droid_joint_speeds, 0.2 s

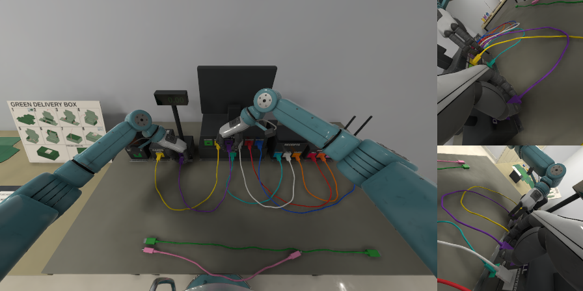R joints 75 22 -64 77 89 -72 -44, 533 -40 112, 4 0 -100, 0 100 0, 14, tips 15 32 124, 21 61 125, 4 61 125. L joints 58 32 -48 76 85 -78 -62, 530 158 40, 4 0 -100, 0 100 0, 14, tips 15 -33 124, 21 -62 125, 4 -62 125. Torso joints 314. Base. Head 0 46. Camera 147 0 521, 70 0 -72, 0 -100 0

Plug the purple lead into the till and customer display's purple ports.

[-0.01, 0.01, 0.01, -0.01, 0.01, 0.01, -0.02, 1.00, 0.000, 0.000, 0.000, 0.000, 0.000, 0.000, 0.000, 0.000, 0.000, 0.01, -0.02, 0.01, -0.07, 0.04, -0.02, -0.09, 1.00, 0.000, 0.000, 0.000, 0.000, 0.000, 0.000, 0.000, 0.000, 0.000, 0.000, 0.000, 0.000, 0.00, 0.00, 0.00]
